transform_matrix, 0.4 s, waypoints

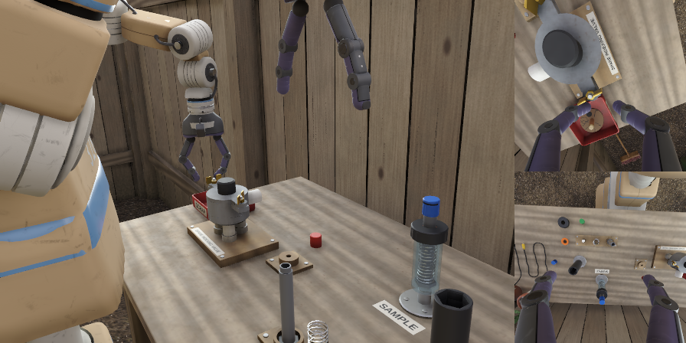R 344 -176 1215, 0 0 -100, 0 100 0, 126, tips 0 -74 146, 0 74 147. L 397 330 957, -1 0 -100, -92 39 0, 32, tips 0 27 146, 0 -21 145. Base. Camera 37 -594 1296, 44 83 -33, 87 -49 -6
right matrix: -1.000 -0.001 -0.003 0.344 -0.001 1.000 -0.004 -0.176 0.003 -0.004 -1.000 1.215; gripper: 0.126; thumb: 0.000 -0.074 0.146; index: 0.000 0.074 0.147
left matrix: -0.394 -0.919 -0.005 0.397 -0.919 0.394 -0.004 0.330 0.006 0.003 -1.000 0.957; gripper: 0.032; thumb: 0.000 0.027 0.146; index: 0.000 -0.021 0.145
base: 0.000 0.000 0.000

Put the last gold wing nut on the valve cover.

right matrix: -1.000 -0.001 -0.002 0.343 -0.001 1.000 -0.002 -0.176 0.002 -0.002 -1.000 1.216
left matrix: -0.308 -0.951 0.002 0.394 -0.951 0.308 -0.005 0.315 0.004 -0.004 -1.000 0.958; gripper: 0.040; index: 0.000 -0.029 0.147
